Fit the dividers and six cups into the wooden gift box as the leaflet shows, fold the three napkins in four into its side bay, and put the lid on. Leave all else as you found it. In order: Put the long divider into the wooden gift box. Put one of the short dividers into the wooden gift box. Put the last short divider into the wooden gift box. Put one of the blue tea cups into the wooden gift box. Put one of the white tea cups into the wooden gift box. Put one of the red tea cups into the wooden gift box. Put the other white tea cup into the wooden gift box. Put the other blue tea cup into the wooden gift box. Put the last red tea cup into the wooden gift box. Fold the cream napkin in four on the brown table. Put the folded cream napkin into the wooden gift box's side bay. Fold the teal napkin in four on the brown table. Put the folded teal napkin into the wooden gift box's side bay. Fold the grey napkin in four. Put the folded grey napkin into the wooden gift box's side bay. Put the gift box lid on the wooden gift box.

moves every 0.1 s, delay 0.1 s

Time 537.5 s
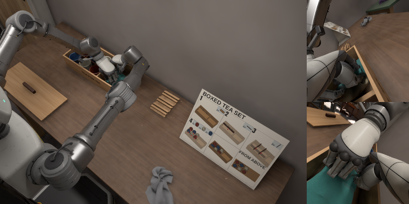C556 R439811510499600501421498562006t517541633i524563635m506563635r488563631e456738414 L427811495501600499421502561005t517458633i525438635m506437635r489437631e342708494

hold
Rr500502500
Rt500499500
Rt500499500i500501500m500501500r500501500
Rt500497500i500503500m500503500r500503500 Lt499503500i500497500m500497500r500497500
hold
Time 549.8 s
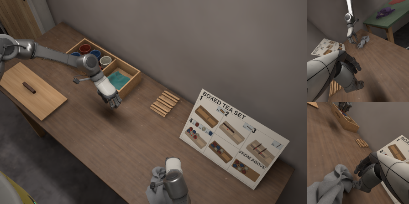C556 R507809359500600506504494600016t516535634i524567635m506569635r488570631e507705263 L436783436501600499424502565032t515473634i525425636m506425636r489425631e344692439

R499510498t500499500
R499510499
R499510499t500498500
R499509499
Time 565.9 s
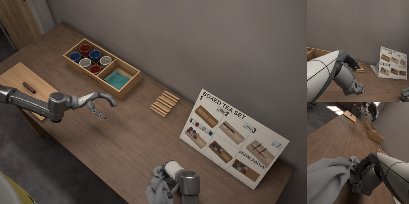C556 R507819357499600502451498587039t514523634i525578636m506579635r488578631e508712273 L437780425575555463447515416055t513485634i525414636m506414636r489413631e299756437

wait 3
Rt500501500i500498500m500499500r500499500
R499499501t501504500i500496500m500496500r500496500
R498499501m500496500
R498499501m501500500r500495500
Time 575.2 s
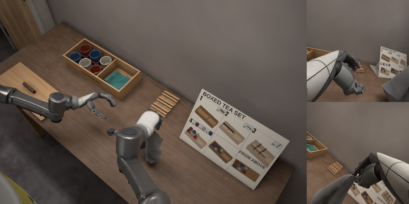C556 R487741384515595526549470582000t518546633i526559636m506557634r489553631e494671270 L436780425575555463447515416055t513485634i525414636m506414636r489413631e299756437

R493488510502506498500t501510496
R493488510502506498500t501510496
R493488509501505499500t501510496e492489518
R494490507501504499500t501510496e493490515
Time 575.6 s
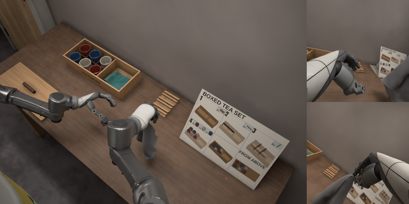C556 R484735390520594527556467576000t518546633i526559636m506557634r489553631e491667277 L437780425575555463447515416055t513485634i525414636m506414636r489413631e299756437

R495493505501503499500t501510496e495494512
Rt501510496
R499498500t501510496
Rt501510496
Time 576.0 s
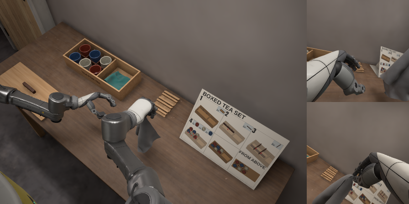C556 R483734391521594527558466574000t518546633i526559636m506557634r489553631e490665280 L436780425575555463447515416055t513485634i525414636m506414636r489413631e299756437

Rt501510496
Rt501510496
Rt501510496
R500500498t501510496
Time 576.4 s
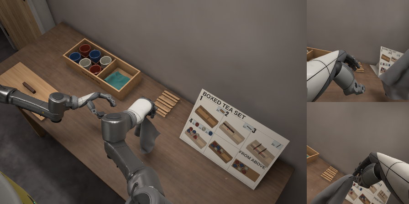C556 R483734391521594527558466574000t518546633i526559636m506557634r489553631e490665280 L436780425575555463447515416055t513485634i525414636m506414636r489413631e299756437

Rt501510496
R500500498t501510496
Rt501510496
Rt501510496
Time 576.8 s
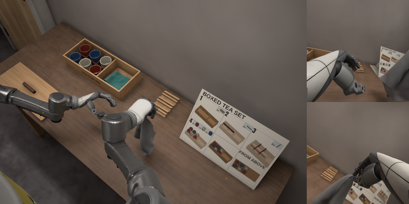C556 R483734391521594527558466574000t518546633i526559636m506557634r489553631e490665280 L436780425575555463447515416055t513485634i525414636m506414636r489413631e299756437

Rt501510496
Rt501510496
Rt501510496
Rt501510496
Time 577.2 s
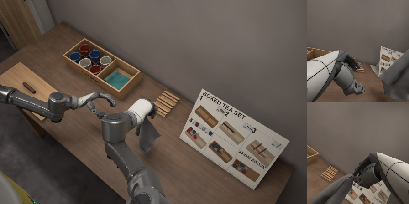C556 R483734391521594527558466574000t518546633i526559636m506557634r489553631e490665280 L436780425575555463447515416055t513485634i525414636m506414636r489413631e299756437

Rt501510496
Rt501510496
Rt501510496
Rt501510496
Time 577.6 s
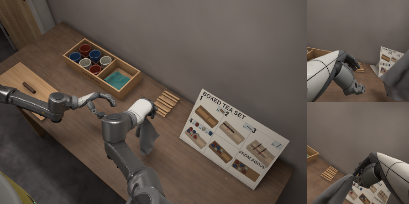C556 R483734391521594527558466574000t518546633i526559636m506557634r489553631e490665280 L436780425575555463447515416055t513485634i525414636m506414636r489413631e299756437

Rt501510496
Rt501510496
Rt501510496
Rt501510496
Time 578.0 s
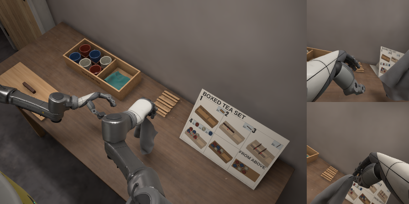C556 R483734391521594527558466574000t518546633i526559636m506557634r489553631e490665280 L436780425575555463447515416055t513485634i525414636m506414636r489413631e299756437

Rt501510496
Rt501510496
Rt501510496
Rt501510496
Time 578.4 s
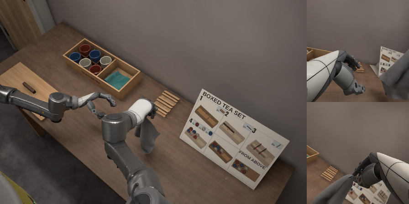C556 R483734391521594527558466574000t518546633i526559636m506557634r489553631e490665280 L436780425575555463447515416055t513485634i525414636m506414636r489413631e299756437

Rt501510496
Rt501510496
Rt501510496
Rt501510496
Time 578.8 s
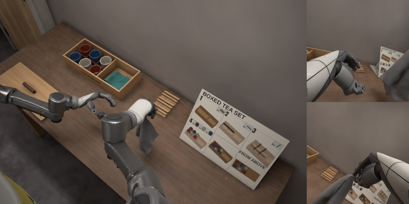C556 R483734391521594527558466574000t518546633i526559636m506557634r489553631e490665280 L436780425575555463447515416055t513485634i525414636m506414636r489413631e299756437

Rt501510496
Rt501510496
Rt501510496
Rt501510496
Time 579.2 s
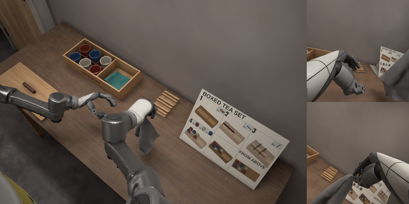C556 R483734391521594527558466574000t518546633i526559636m506557634r489553631e490665280 L436780425575555463447515416055t513485634i525414636m506414636r489413631e299756437

Rt501510496
Rt501510496
Rt501510496
Rt501510496
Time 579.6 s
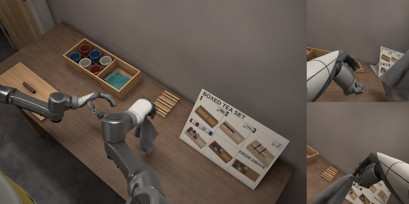C556 R483734391521594527558466574000t518546633i526559636m506557634r489553631e490665280 L436780425575555463447515416055t513485634i525414636m506414636r489413631e299756437

Rt501510496
Rt501510496
Rt501510496
Rt501510496
Rt501510496
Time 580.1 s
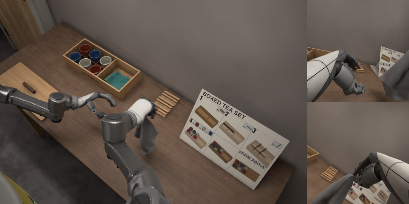C556 R483734391521594527558466574000t518546633i526559636m506557634r489553631e490665280 L436780425575555463447515416055t513485634i525414636m506414636r489413631e299756437

Rt501510496
Rt501510496
Rt501510496
Rt501510496
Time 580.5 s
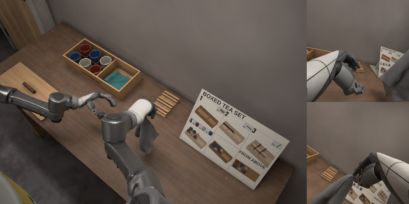C556 R483734391521594527558466574000t518546633i526559636m506557634r489553631e490665280 L436780425575555463447515416055t513485634i525414636m506414636r489413631e299756437

Rt501510496
Rt501510496
Rt501510496
Rt501510496
Rt501510496
Rt501510496
Rt501510496
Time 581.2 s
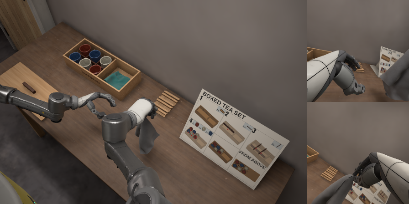C556 R483734391521594527558466574000t518546633i526559636m506557634r489553631e490665280 L436780425575555463447515416055t513485634i525414636m506414636r489413631e299756437

Rt501510496
Rt501510496
Rt501510496
Rt501510496
Rt501510496
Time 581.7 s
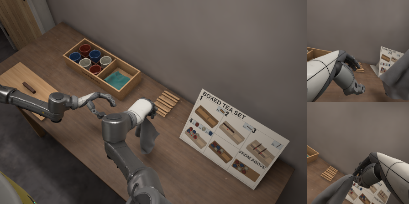C556 R483734391521594527558466574000t518546633i526559636m506557634r489553631e490665280 L436780425575555463447515416055t513485634i525414636m506414636r489413631e299756437

Rt501510496
Rt501510496
Rt501510496
Rt501510496
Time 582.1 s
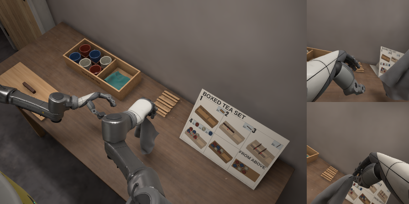C556 R483734391521594527558466574000t518546633i526559636m506557634r489553631e490665280 L436780425575555463447515416055t513485634i525414636m506414636r489413631e299756437

Rt501510496
Rt501510496
Rt501510496
Rt501510496
Rt501510496
Rt501510496
Rt501510496
Rt501510496
Rt501510496
Rt501510496
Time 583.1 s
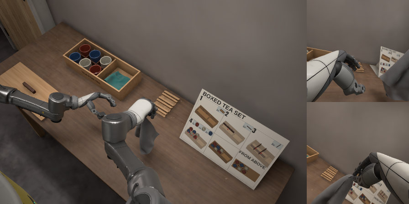C556 R483734391521594527558466574000t518546633i526559636m506557634r489553631e490665280 L436780425575555463447515416055t513485634i525414636m506414636r489413631e299756437

Rt501510496
Rt501510496
Rt501510496
Rt501510496
Rt501510496
Rt501510496
Rt501510496
Rt501510496
Rt501510496
Rt501510496
Rt501510496
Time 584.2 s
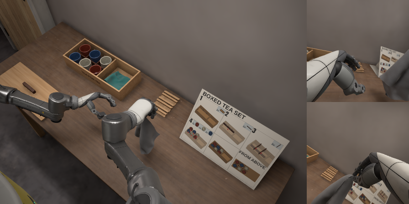C556 R483734391521594527558466574000t518546633i526559636m506557634r489553631e490665280 L436780425575555463447515416055t513485634i525414636m506414636r489413631e299756437

Rt501510496
Rt501510496
Rt501510496
Rt501510496
Rt501510496
R500499499500499500500t501510496
R500499498500497500500t501510496
R500499498500494500500t501510496
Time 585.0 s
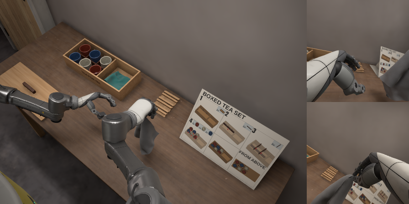C556 R483734391521594527557466575000t518546633i526559636m506557634r489553631e490665279 L436780425575555463447515416055t513485634i525414636m506414636r489413631e299756437

R501499498499492500500t501510496
R501499498499490500500t501510496
R501499498499490500500t501510496
R501498498499490500500t501510496
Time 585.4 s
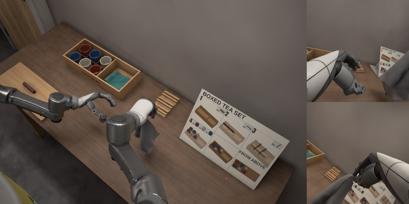C556 R484734391518594528547467582000t518546633i526559636m506557634r489553631e492667275 L436780425575555463447515416055t513485634i525414636m506414636r489413631e299756437

R501499499499490500500t501510496
R501499499500490501500t501510496
R501499498499490501500t501510497i498491497e501501493
R501499498499489500500t501510497
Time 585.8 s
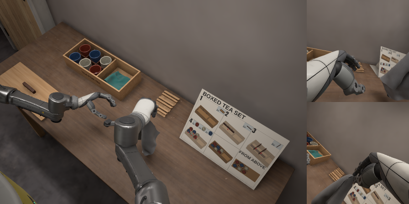C556 R484734391513595529534468589000t518546633i526559636m506557634r489553631e493669271 L436780425575555463447515416055t513485634i525414636m506414636r489413631e299756437

R500498498499489500500t501510496
R501499499499490500500t501511496i498490496
R501499499499490500500t501511496
R500499499500490500500t501511496
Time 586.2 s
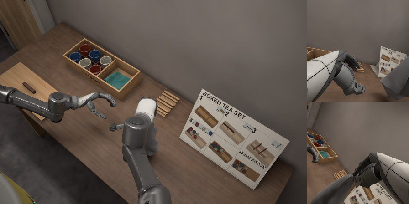C556 R485734391509595529520470593000t518546633i526558636m506557634r489553631e492668268 L436780425575555463447515416055t513485634i525414636m506414636r489413631e299756437

R500499499500490500500t501511496
R501499498499490500500t501511496e498497501
R501499498498490500500t501511496e497496502
R501499499498490500500t501511496e496494504
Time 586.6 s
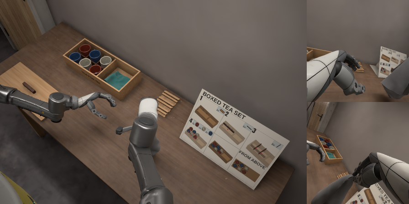C556 R485734391504596528505471596000t518546633i526558636m506557634r489553631e492667267 L437780425575555463447515416055t513485634i525414636m506414636r489413631e299756437

R500499499499490500500t501511496
R500499499499491500500t501511496e488481511
R500498499499492500500t501511496e485479514
R501498500499492500500t501511496
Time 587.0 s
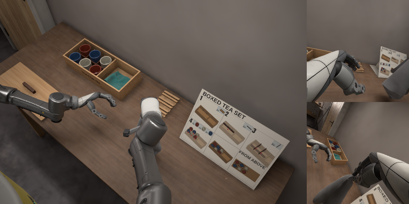C556 R485734391499596527489473596000t518547633i526558636m506557634r489553631e487661270 L437780425575555463447515416055t513485634i525414636m506414636r489413631e299756437

R500500499499491499500t501510496e512517502
R499501498498489500500t501510496
R501500498498489500500t501510496
R501499498499490500500t501510496
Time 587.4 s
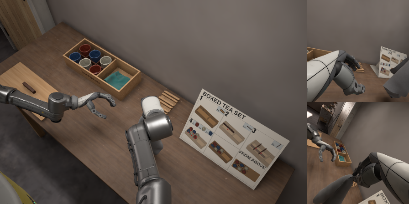C556 R485734391496597525477475594000t518547633i526558636m506557634r489553631e494671269 L436780425575555463447515416055t513485634i525414636m506414636r489413631e299756437

R499498498499490500500t501510496
R499498498499490500500t501510496
R500499499499489500500t501510496
R501500499499489500500t501510496
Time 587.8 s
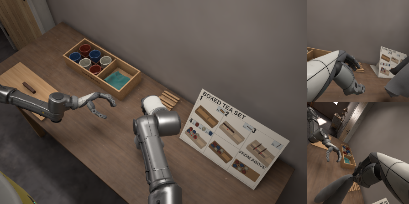C556 R486734390493597523463476590000t518547633i526558636m506557634r489553631e498679271 L436780425575555463447515416055t513485634i525414636m506414636r489413631e299756437

R501500500499490500500t501510496
R500499499498490500500t501510496
R500499499498490500500t501510496
R500499499499491500500t501510496
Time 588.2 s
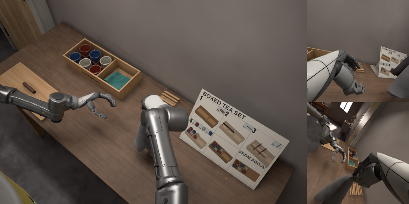C556 R486734390490598520449478583000t518547633i526558636m506557634r489553631e501684274 L437780425575555463447515416055t513485634i525414636m506414636r489413631e299756437

R500499500499491500500t501510496
R500499499499492500500t501510496
R500499499499495500500t501510496
R499499499499497501500t501510496
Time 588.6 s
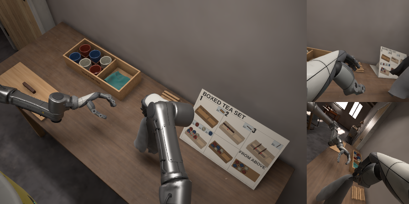C556 R486734390487598517439479576000t518547633i526558636m506557634r489553631e502687278 L437780425575555463447515416055t513485634i525414636m506414636r489413631e299756437

R499499499t501510496
R499500499500500500500t501510496
R499499499t501510496
Rt501510496
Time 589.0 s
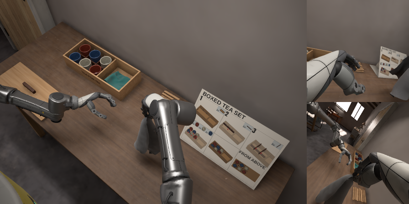C556 R486734390486598516438479575000t518547633i526558636m506557634r489553631e502687278 L437780425575555463447515416055t513485634i525414636m506414636r489413631e299756437

Rt501510496
Rt501510496
Rt501510496
Rt501510496
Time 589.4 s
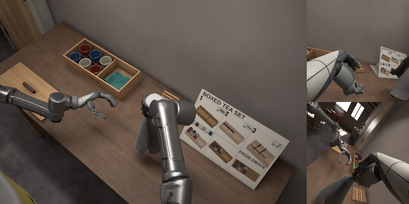C556 R486734390486598516438479575000t518547633i526558636m506557634r489553631e502687278 L436780425575555463447515416055t513485634i525414636m506414636r489413631e299756437

Rt501510496
Rt501510496
Rt501510496
Rt501510496
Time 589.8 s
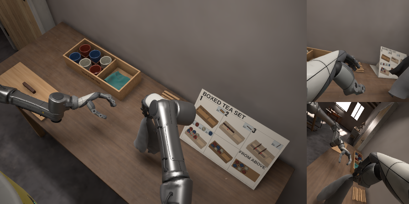C556 R486734390486598516438479575000t518547633i526558636m506557634r489553631e502687278 L437780425575555463447515416055t513485634i525414636m506414636r489413631e299756437

Rt501510496
Rt501510496
Rt501510496
Rt501510496
Rt501510496
Rt501510496
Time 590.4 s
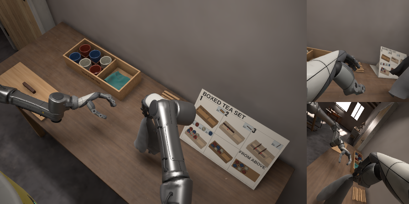C556 R486734390486598516438479575000t518547633i526558636m506557634r489553631e502687278 L437780425575555463447515416055t513485634i525414636m506414636r489413631e299756437

Rt501510496
Rt501510496
Rt501510496
Rt501510496
Rt501510496
Rt501510496
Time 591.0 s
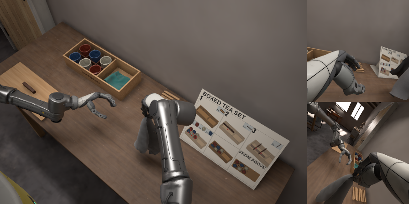C556 R486734390486598516438479575000t518547633i526558636m506557634r489553631e502687278 L437780425575555463447515416055t513485634i525414636m506414636r489413631e299756437

Rt501510496
Rt501510496
Rt501510496
Rt501510496
Rt501510496
Rt501510496
Rt501510496
Rt501510496
Rt501510496
Rt501510496
Rt501510496
Rt501510496
Rt501510496
Rt501510496
Rt501510496
Rt501510496
Rt501510496
Rt501510496
Rt501510496
Rt501510496
Rt501510496
Rt501510496
Rt501510496
Rt501510496
Rt501510496
Rt501510496
Rt501510496
Rt501510496
Rt501510496
Rt501510496
Rt501510496
Rt501510496
Rt501510496
Rt501510496
Rt501510496
Rt501510496
Rt501510496
Rt501510496
Rt501510496
Rt501510496
Rt501510496
Rt501510496 Lt500497500i500501500m500501500
Rt501510496 L501500498500501500500i500504500m500504500r500504500
Rt501510496 L504500496500503501500t501493500i500503500m500502500
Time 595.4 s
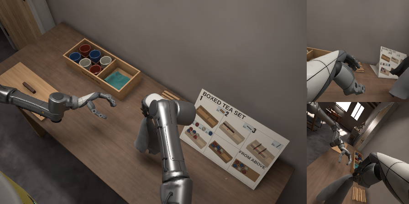C556 R486734390486598516438479575000t518547633i526558636m506557634r489553631e502687278 L437780425575555463447515416053t513483634i525414636m506414636r489413631e299756437

Rt501510496 L509500493500506501500t500499500i500501500m500501500r500501500
Rt501510496 L513500491500509501500i500501500m500501500r500501500
Rt501510496 L515502490499511501500e518488508
Rt501510496 L516501489499512501500
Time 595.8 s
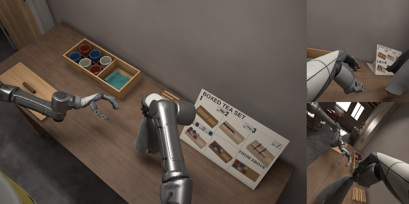C556 R486734390487598516438479575000t518547633i526558636m506557634r489553631e502687278 L441781422569556455438514422048t513481634i525417636m506417636r489416631e305753440

Rt501510496 L517501488499512502500
R499499499t501510496 L518501488499512502500
Rt501510496 L518501488499512501500
Rt501510496 L517501488500512501500
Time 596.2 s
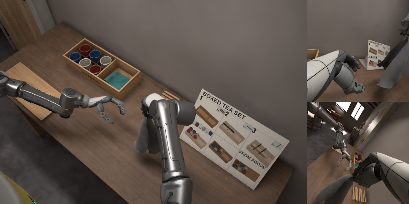C556 R486734390487598516438479575000t518547633i526558636m506557634r489553631e502687278 L450782416557556440423511437048t513481634i525417636m506417636r489417631e315747443

Rt501510496 L516501488500512502500
Rt501510496 L515501489499511502500
Rt501510496 L513501491499509501500
Rt501510496 L509500494500506501500
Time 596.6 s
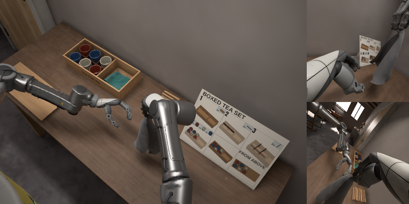C556 R486734390487598516438479575000t518547633i526558636m506557634r489553631e502687278 L455783411546556432414509449048t513481634i525417636m506417636r489417631e326740445

Rt501510496 L505500496500504501500
Rt501510496
Rt501510496
Rt501510496
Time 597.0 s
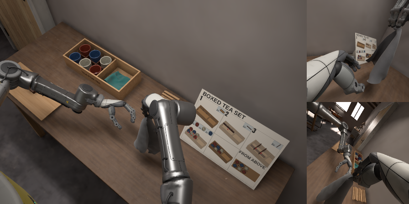C556 R486734390486598516438479575000t518547633i526558636m506557634r489553631e502687278 L458783410542557429412508453048t513481634i525417636m506417636r489417631e329737445

Rt501510496
Rt501510496
Rt501510496
Rt501510496
Rt501510496
Rt501510496
Rt501510496
Rt501510496
Rt501510496
Rt501510496
Rt501510496
Rt501510496
Rt501510496
Rt501510496 Lt500498500i500502500m500502500r500502500
Rt501510496 L502498499500499500500t500499500i500501500m500501500r500504500
Rt501510496 L505496499500498500500t500494499i500504499m500502499
Rt501510496 L510494498500498500500t500499500i500502500m500502500r500501500
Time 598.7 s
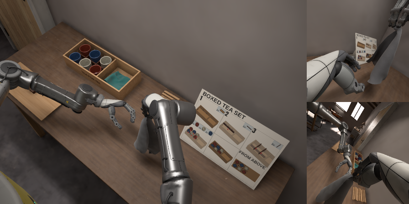C556 R486734390486598516438479575000t518547633i526558636m506557634r489553631e502687278 L459783410543557430413508452044t514479634i525419635m506419635r489420631e330738445

Rt501510496 L513492498499497500500t500498500m500501500r500501500
Rt501510496 L516491498498496500500t500494499i500503500m500502500
Rt501510496 L517490498499496499500t500499500i500501500m500501500
Rt501510496 L517490497499496499500m500501500
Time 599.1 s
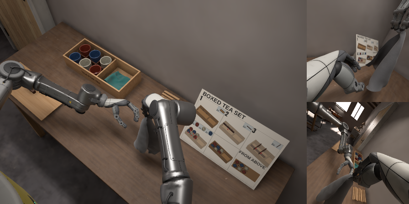C556 R486734390486598516438479575000t518547633i526558636m506557634r489553631e502687278 L466779409547555431415507448037t514475634i525422635m506421635r489421631e335738445

Rt501510496 L517490497499496500500
Rt501510496 L517490498499495500500
Rt501510496 L516491498499495500500
Rt501510496 L515493496498496500500
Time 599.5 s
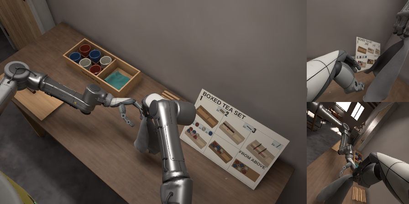C556 R486734390486598516438479575000t518547633i526558636m506557634r489553631e502687278 L474776409551554433419506442039t514477634i525422635m506421635r489421631e341738444

Rt501510496 L515494495498496500500
Rt501510496 L514498494
Rt501510496 L513502491
Rt501510496 L512505489500499499500e517510494
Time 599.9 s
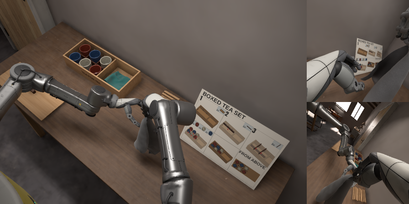C556 R486734390486598516438479575000t518547633i526558636m506557634r489553631e502687278 L481775406553553434421504439039t514477634i525422635m506421635r489421631e348740442

Rt501510496 L511507487e514511494
Rt501510496 L509508487e515514493
Rt501510496 L508508488
Rt501510496 L506507491
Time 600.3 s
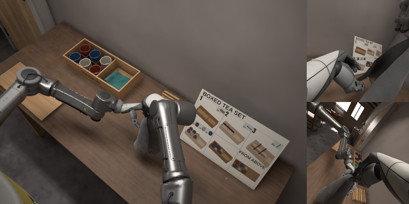C556 R486734390486598516438479575000t518547633i526558636m506557634r489553631e502687278 L485778401554553434421505439039t514477634i525422635m506421635r489421631e353745439

Rt501510496 L504504494
Rt501510496 L501501496
Rt501510496
Rt501510496
